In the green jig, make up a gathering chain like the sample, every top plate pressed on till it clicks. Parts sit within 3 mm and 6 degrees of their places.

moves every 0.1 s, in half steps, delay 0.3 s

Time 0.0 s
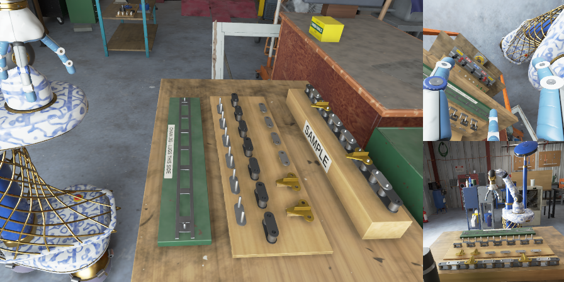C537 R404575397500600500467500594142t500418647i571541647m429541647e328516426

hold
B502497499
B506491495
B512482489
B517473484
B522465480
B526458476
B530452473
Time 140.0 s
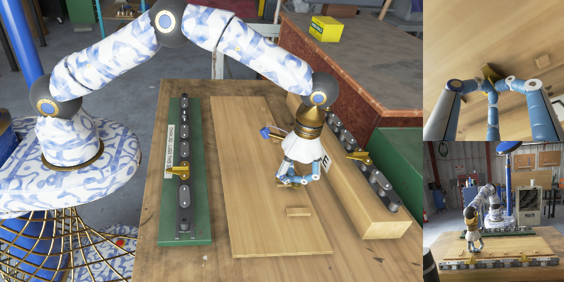C537 R556626379501600500583499555002t500492633i509506633m493503632e481541401

R419476561
R418478564499498503500
R418482564
R418484564
R416486565499500503500
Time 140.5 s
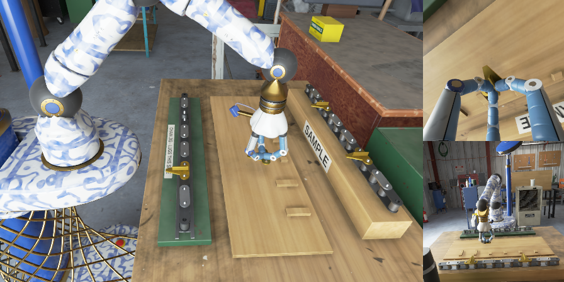C537 R537620395502600499583499556002t500492633i509506633m493503632e466524411

R418488564m504499497
R420492563
R416492565499500503500
R416494565
R416498565
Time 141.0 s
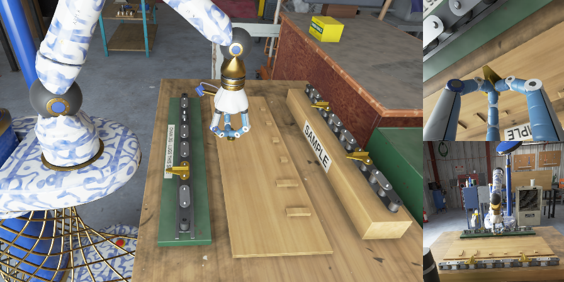C537 R514617413502600499583499556002t500492633i509506633m493503632e446512415

R420502563499498503500
R421502560
R431504552
R448504541
R472502522
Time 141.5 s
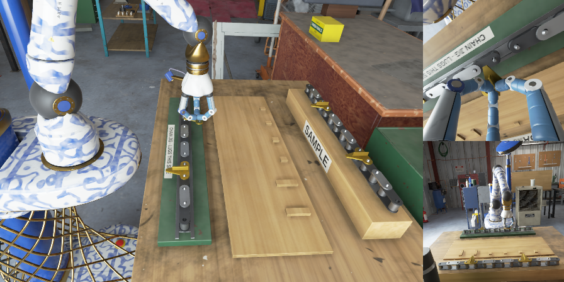C537 R492617431501600497582500557002t500492633i509506633m493503632e430506413

hold
hold
hold
R501502502502496504500
R501506502502492506500
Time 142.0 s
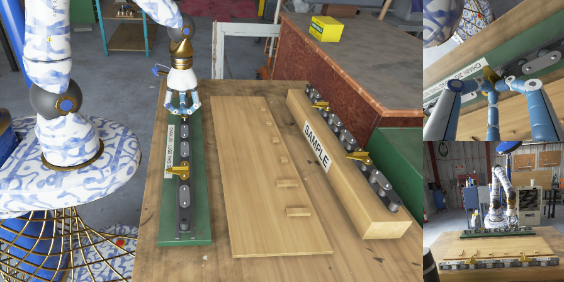C537 R483617438501600498582501557002t500492633i509506633m493503632e424505412

R500508500
R499508498
R500508500
R500508500
hold
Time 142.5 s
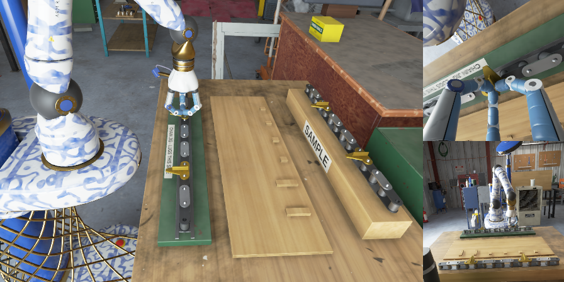C537 R483619438498600499580502560002t500492633i509506633m493503632e426505413

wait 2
Rt500502499i497497498m502499499
R500500500t500500501i499500500m501500500
Rt500499500i501500500m499501500
Rt500498500i501501500m498501500
Rt500497499i502501499m498501499
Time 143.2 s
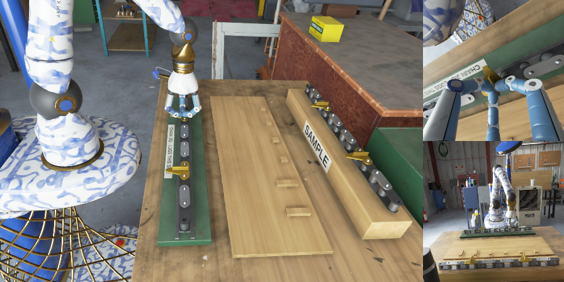C537 R483620438498600499580502560002t500492633i509506633m493503632e427506413

Rt500497499i502501499m497502499
Rt500493500i506503499m494504500
R500500500t500494500i504502500
Ri502501500
hold
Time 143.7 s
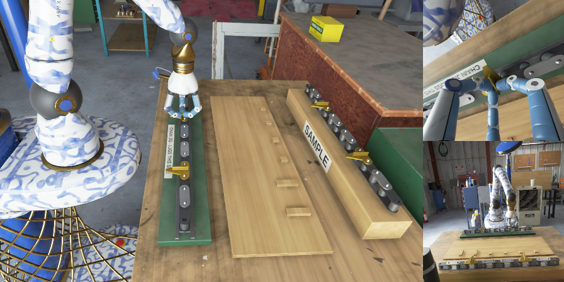C537 R483620438498600499580502560007t500489632i512507633m491505632e427506414

R500482500i499499500
R500452500
R499450498
R499474498
hold
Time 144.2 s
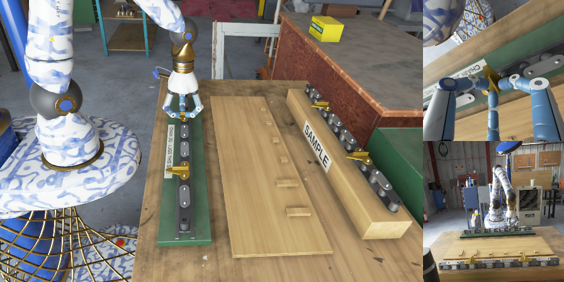C537 R483619438498600499580502560018t500483632i515509633m485508632e426505413

hold
hold
Rt500503502i500500502m500500502
Rt500514505i499500510m497502511
Rt500530506i498502518m497501518
Rt500542498i498503519m499500519
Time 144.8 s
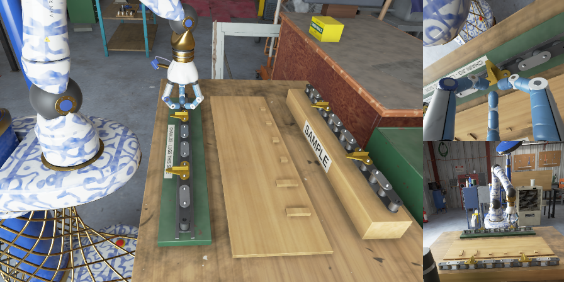C537 R483612438498600499580502560018t500483632i514508633m485508633e423504410

Rt500536492i497502511m499500513
Rm505497505
Ri495498500m505497500
Rt500501500i496498499m505497498
Rt500493505i491493490m506497492
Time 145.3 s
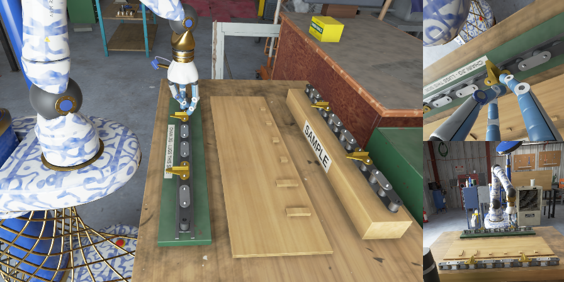C537 R483612438498600499580502560025t500518639i516512653m480511653e423505410

Rt500478513i497495476m504498477
Rt500473514i506499462m500501461
Rt500475511i513504464m493505462
Rt500480509
Ri501504489m498504490
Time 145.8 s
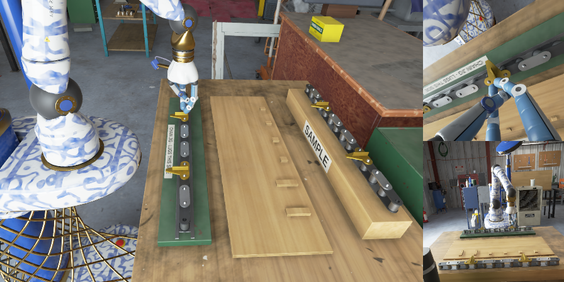C537 R483612438498600499580502560011t500524637i504505645m490505647e423505410

Rt500496501i502502496m498502496
hold
R500498511498506505500
R502496527495518513500m500500499
R503498540492528518500
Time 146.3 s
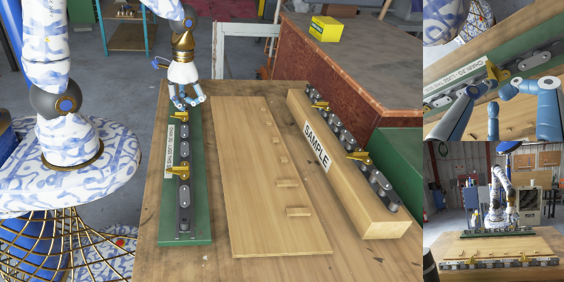C537 R483612438498600499580502560009t500501646i516509610m484509611e423504410

R503500540493530520500
R503500540493528520500
R503502540493530520500e538522549
R501504540493530520500
R501506540493528520500
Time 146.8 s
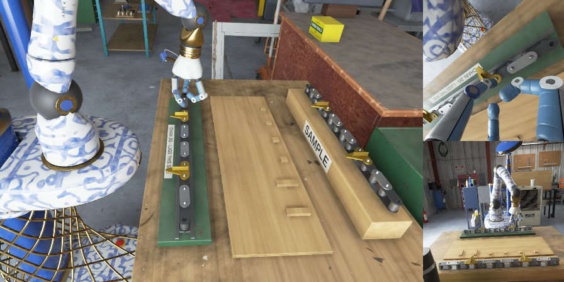C537 R483612444488599496588513546010t500500647i517509608m483510608e430507418

R503508538493528520500
R504510537493530520500
R502516527495524515500
R501522513
R499524503501502502500
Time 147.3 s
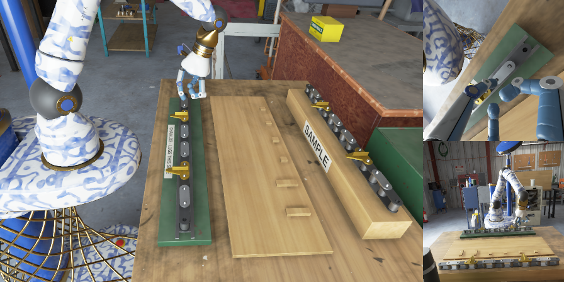C537 R483612455467594495592533519010t500500647i517509608m483510608e440514430

R500522500
R502518499
R500520500t500501500
R498520501
hold
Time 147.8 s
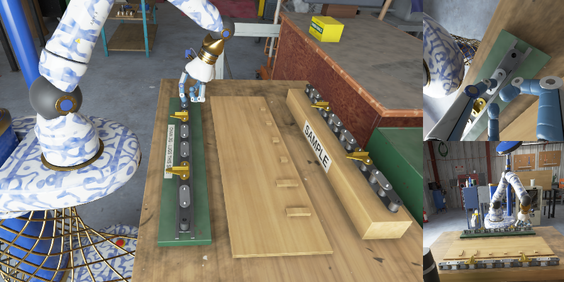C537 R483617460458591497591542506010t500499647i517509608m483510608e446518435

R500504500t500502500
R500474500
R500456478
R504462440
R508484415t500499500
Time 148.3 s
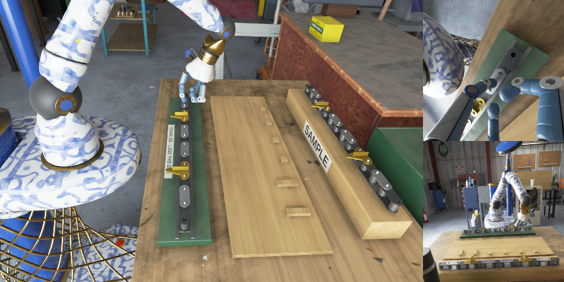C537 R484617460458591497591542506010t500499647i517509608m483510608e446518435

R509498406
R505508429
R503520464
R501526493
R501522502
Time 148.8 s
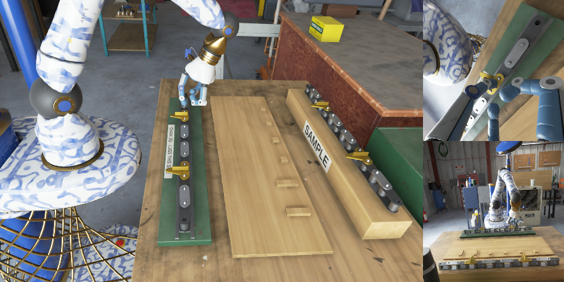C537 R485611442458591498591542506010t500500647i517509608m483510608e443513426

R502518499
R502520499
R500520500
Rt500502500
R500510500
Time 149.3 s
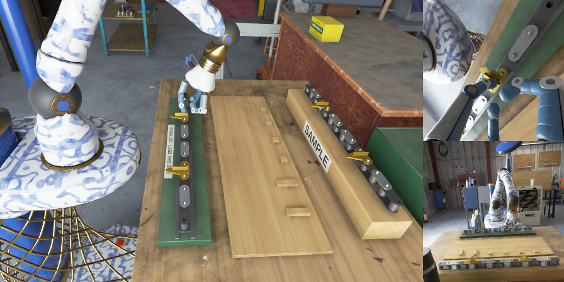C537 R485615439458591498591542506010t500499646i517509608m483510608e445514426

R500490500
R502480478e486492493
R505480439
R508496415
R510510407t500499500
R505518429
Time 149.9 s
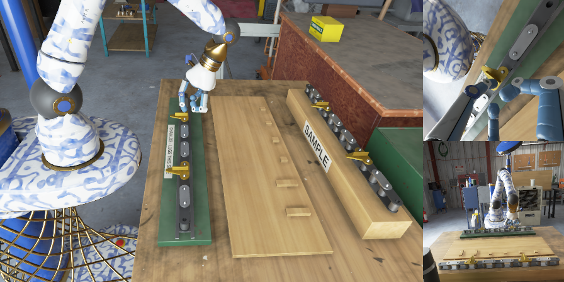C537 R485613437458591497591542506010t500500646i517509608m483510608e443513425

R502524467
R502524495
R500524500
R500520500
R500520500
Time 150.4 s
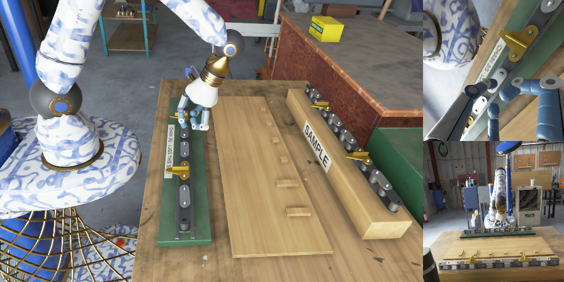C537 R486615419458591498591542506010t500500646i517509608m483510608e445513420

R500520500t500501501
hold
Rt500502501
hold
hold
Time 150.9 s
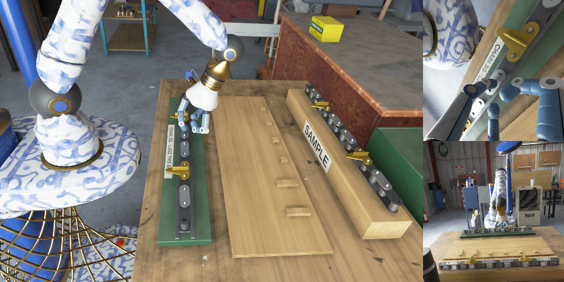C537 R487618419458591497591542506010t500500646i517509608m483510608e447514421

R499490498t500501501
R501464491
R503462460
R506480424t500499500
R510504407
R508516415
R505522448
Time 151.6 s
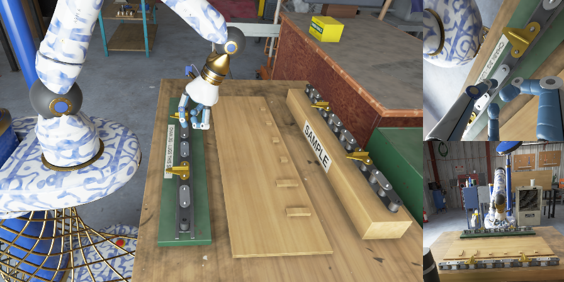C537 R487613417458591497591542506010t500501647i517509608m483510608e444512418

R501526482
R500524500
R498520501
R500520500
R501522502
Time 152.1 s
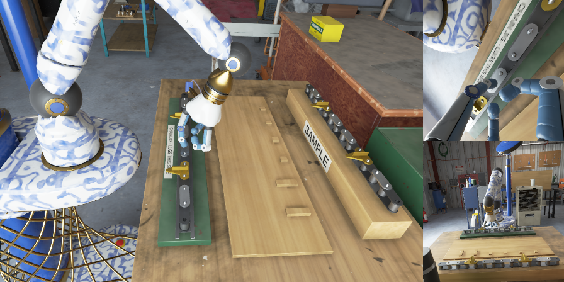C537 R488616398458591498591542506010t500500647i517509608m483510608e449513414

hold
R500516500t500501501
R500490500
R500464494
R501458461e485490491
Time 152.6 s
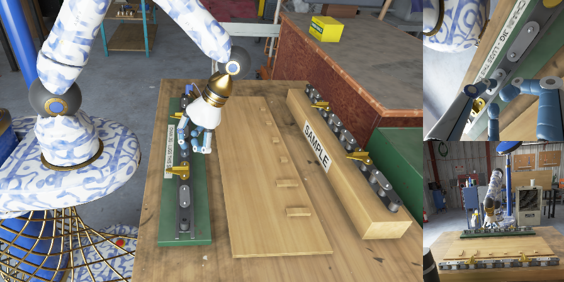C537 R488618398458591497590542506010t500499646i517509608m483510608e450514414

R506472426
R510490409
R507504413
R503516445
R501522482
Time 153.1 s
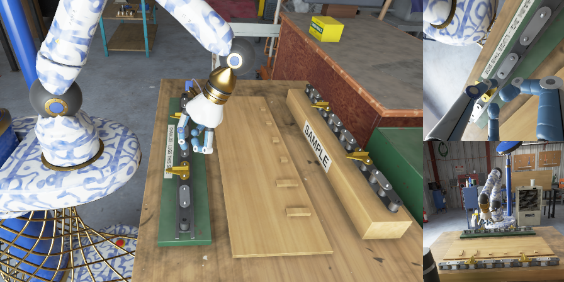C537 R489611387458591498591542506010t500500647i517509608m483510608e448513412

R500524500
R501520502
R500520500
R500522500
R500522500
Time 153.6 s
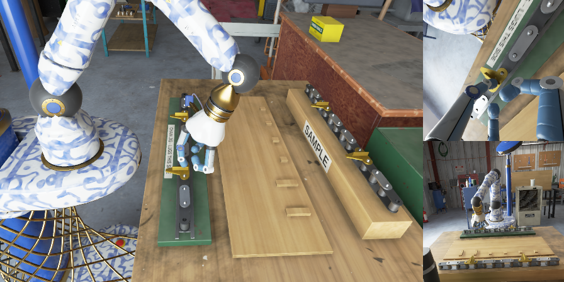C537 R489614377458591497590542506010t500500647i517509608m483510608e453515409

R500518500
R500502500
R500486494
R503480460
R506488424
R509504410
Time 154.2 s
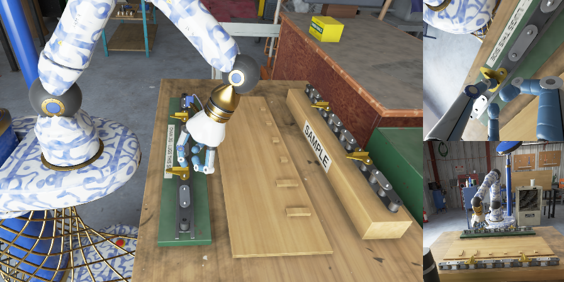C537 R490614377458591497590542506010t500499647i517509608m483510608e453515409

R509516416
R504522446
R501524482
R500524500
R501522502
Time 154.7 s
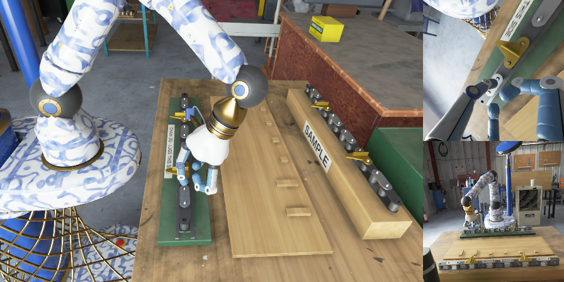C537 R491614359458591498590542506010t500500647i517509608m483510608e459518402

R501520502
R501522502
R498522501
R498522501
hold
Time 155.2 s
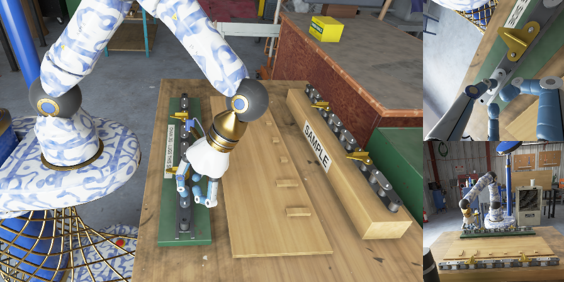C537 R491617356458591497591542506010t500500647i517509608m483510608e462520401

hold
R498496501
R498470501
R491446495501500491500
R484432487501500482500
R476426479502500480500
R472418475504500477500
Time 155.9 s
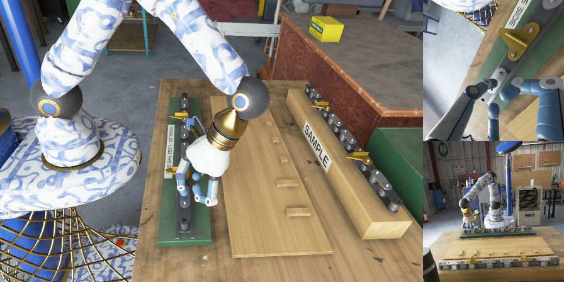C537 R491615356458591497590542506010t500500647i517509608m483510608e460519401

R467420472503500475500
R466422469502500473500
R460426465503500475500
R455434460504500477500
R457456459502500480500
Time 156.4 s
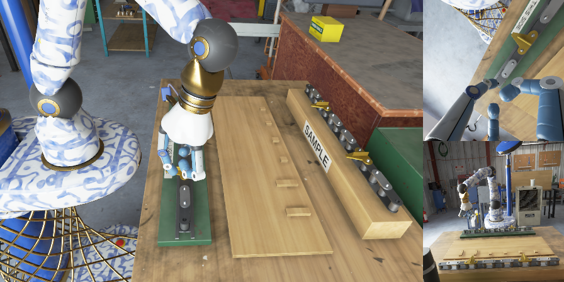C537 R486597352476597498597524507010t500500647i517509608m483510608e437507398

R464478465500500485500
R479490480
R493498494499500498500
hold
hold
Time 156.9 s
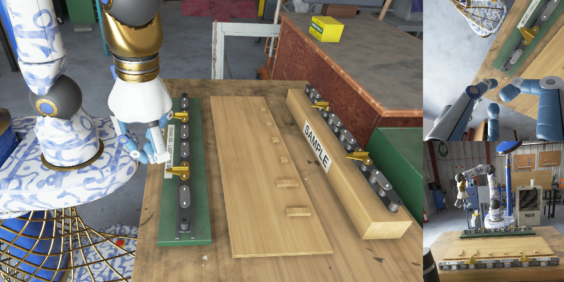C537 R474580341500600500600500507010t500500647i517509608m483510608e416504395

Rt500499500i500500501m500500501
Rt500488504i503502511m497502511
Rt500461508i517510531m483510531
Rt500441505i540523537m460523537
Rt500437497i548528526m452528526
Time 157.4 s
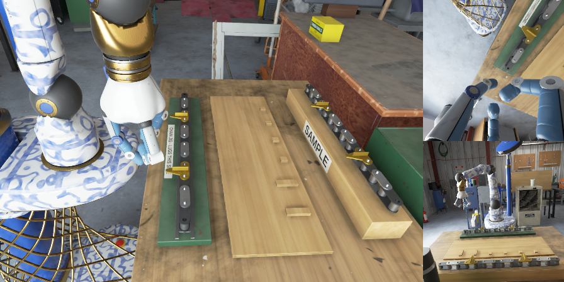C537 R473580340500600500600500507010t500500647i517509609m483510609e415504395

Rt500455493i535520510m465520510
Rt500474492i520512499m480511499
Rt500489496
hold
Ri501501500
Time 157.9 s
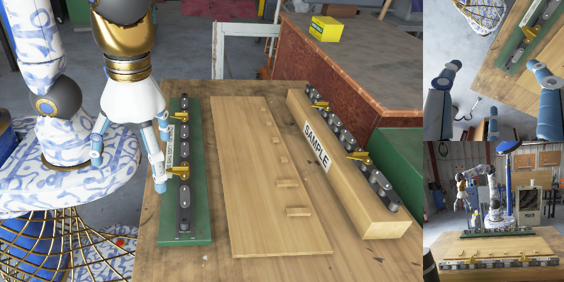C537 R473580340500600500600500507135t500425650i566538648m434538648e415504395

hold
hold
hold
hold
hold
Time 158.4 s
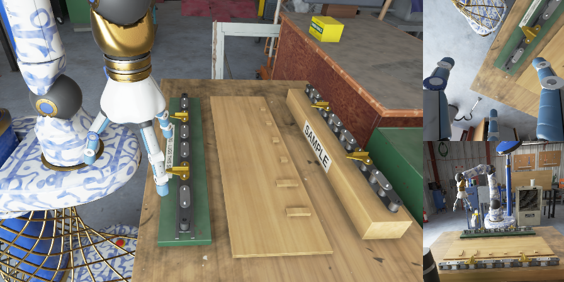C537 R473580340500600500600500507142t500418647i571541647m430541647e415504395

hold
hold
hold
hold
hold
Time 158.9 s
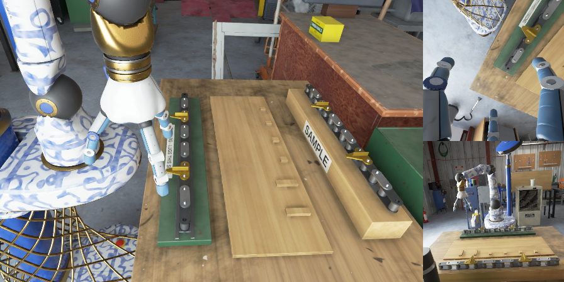C537 R473580340500600500600500507142t500418647i571541647m430541647e415504395

done
